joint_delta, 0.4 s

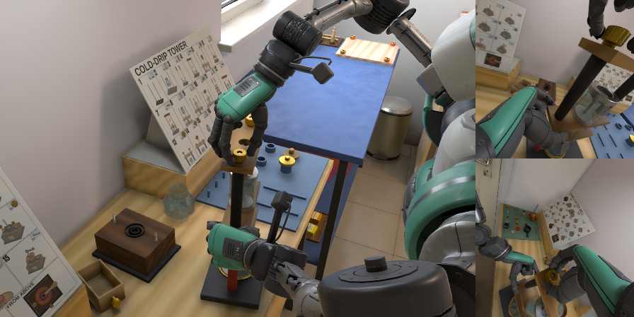R joints 130 20 -98 101 102 -57 34, 419 113 1157, 0 -1 -100, 63 78 0, 27, tips 16 25 124, 25 68 125, 6 66 124, -10 42 57, -22 41 51. L joints -31 119 6 140 149 30 16, 419 118 982, 21 -82 -53, -97 -24 0, 35, tips 16 -11 125, 16 -77 125, 6 -45 62, -10 -43 56, -22 -42 51. Torso joints 270. Base. Camera 186 704 1565, 31 -78 -55, -92 -40 4

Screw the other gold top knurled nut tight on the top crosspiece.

R404513571440599479179502t499500501i499501500m500503501r501497507l501498506 L500502501502503505499485t504467493i502533490m500500500r500501500l500500500 B500500500
